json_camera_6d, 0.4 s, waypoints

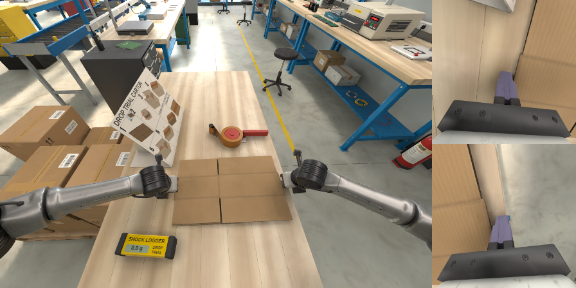R 297 161 658, -1 38 93, 100 -4 3, 0. L -188 174 635, -2 37 93, 100 -4 4, 0. Base. Head -12 50. Camera 625, 0 -64 -77
{"right": {"position": [0.297, 0.161, 0.658], "rotation": [-0.053, -0.924, 0.378, 0.998, -0.044, 0.034], "gripper": 0.000}, "left": {"position": [-0.188, 0.174, 0.635], "rotation": [-0.055, -0.926, 0.373, 0.998, -0.044, 0.039], "gripper": 0.000}, "base": [0.000, 0.000, 0.000], "head": [-0.210, 0.873]}

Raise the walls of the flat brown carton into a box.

{"right": {"position": [0.297, 0.162, 0.660], "rotation": [-0.053, -0.925, 0.376, 0.998, -0.044, 0.034], "gripper": 0.000}, "left": {"position": [-0.188, 0.181, 0.643], "rotation": [-0.054, -0.927, 0.372, 0.998, -0.043, 0.039], "gripper": 0.000}, "base": [0.000, 0.000, 0.000], "head": [-0.212, 0.872]}
